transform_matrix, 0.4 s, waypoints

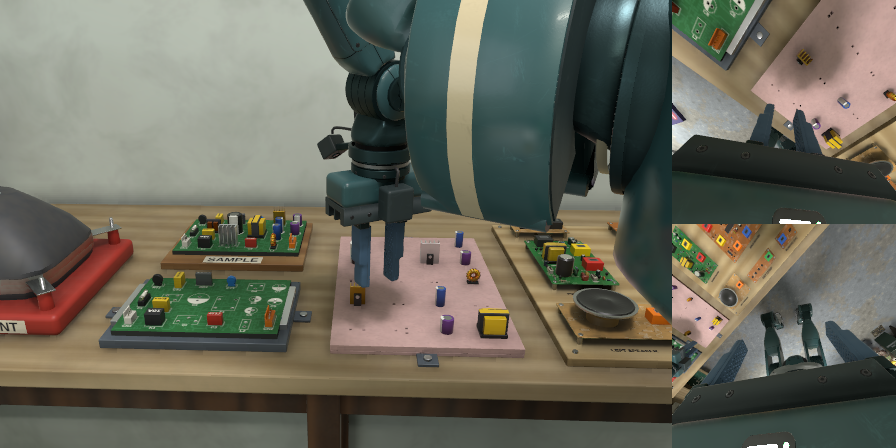R 351 -27 372, 0 0 -100, 0 -100 0, 110. L 242 413 79, 0 1 -100, 86 -50 -1, 28. Base. Camera -282 120 372, 78 52 -36, 55 -83 0
right matrix: 1.000 -0.001 0.001 0.351 -0.001 -1.000 0.001 -0.027 0.001 -0.001 -1.000 0.372; gripper: 0.110
left matrix: 0.503 0.864 -0.003 0.242 0.864 -0.503 0.007 0.413 0.005 -0.007 -1.000 0.079; gripper: 0.028
base: 0.000 0.000 0.000

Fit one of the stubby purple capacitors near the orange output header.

right matrix: 1.000 -0.001 0.000 0.352 -0.001 -1.000 0.001 -0.027 0.000 -0.001 -1.000 0.372
left matrix: 0.825 0.565 0.000 0.285 0.565 -0.825 0.000 0.345 0.000 0.001 -1.000 0.050
